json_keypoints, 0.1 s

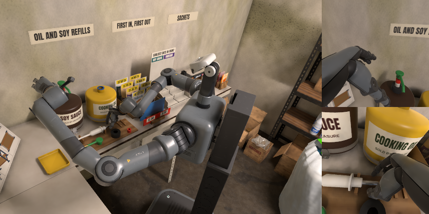R 554 36 44, 13 35 -93, 76 -63 -13, 19, tips 17 21 124, 26 69 125, 6 44 75, -13 40 66. L 688 276 365, 37 -67 -65, -92 -17 -35, 96, tips 17 13 122, 29 -106 123, 6 -107 125, -18 -107 121. Base. Camera -117 908 957, 31 -76 -57, -89 -45 11
{"right": {"points": [538.3, -6.8, 155.0, 539.4, 47.9, 46.4, 569.2, 23.4, 41.3], "thumb": [16.8, 21.2, 123.6], "index": [25.6, 69.5, 125.0], "middle": [5.6, 43.9, 74.5], "ring": [-13.1, 40.3, 66.3]}, "left": {"points": [643.4, 355.6, 442.6, 634.2, 266.0, 344.4, 741.1, 285.5, 385.1], "thumb": [16.9, 12.6, 122.0], "index": [29.1, -106.0, 123.5], "middle": [5.6, -106.9, 124.6], "ring": [-18.0, -107.0, 121.0]}, "base": [0.0, 0.0, 0.000]}

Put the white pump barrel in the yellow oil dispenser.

{"right": {"points": [540.6, -2.4, 148.0, 544.1, 50.6, 39.2, 569.4, 29.7, 34.8], "thumb": [16.8, 25.2, 123.6], "index": [24.6, 64.4, 125.0], "middle": [5.6, 43.5, 74.1], "ring": [-13.2, 40.2, 66.4]}, "left": {"points": [643.5, 355.8, 442.4, 634.4, 266.1, 344.2, 741.2, 285.7, 384.9]}, "base": [-0.2, 0.0, 0.000]}
